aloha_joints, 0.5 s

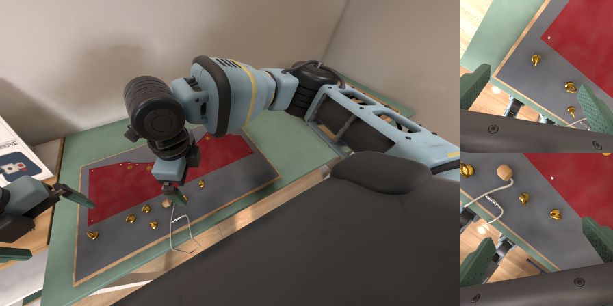R joints 116 18 -80 112 89 -99 35, 410 -23 123, -2 0 -100, 85 -53 -1, 110. L joints 108 57 -70 124 89 -101 92, 427 251 122, 0 0 -100, 43 -90 0, 110. Torso joints 338. Base. Camera 202 -34 470, 53 -28 -80, -46 -89 0
[1.893, 0.993, -1.229, 2.172, 1.550, -1.763, 1.601, 1.00, 2.022, 0.318, -1.400, 1.956, 1.548, -1.733, 0.616, 1.00, 0.338, 0.000, 0.000, 0.000]

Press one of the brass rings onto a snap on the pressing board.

[1.790, 0.965, -1.052, 2.188, 1.527, -1.858, 1.608, 1.00, 1.972, 0.296, -1.303, 1.968, 1.506, -1.835, 0.621, 1.00, 0.316, 0.000, 0.000, 0.000]
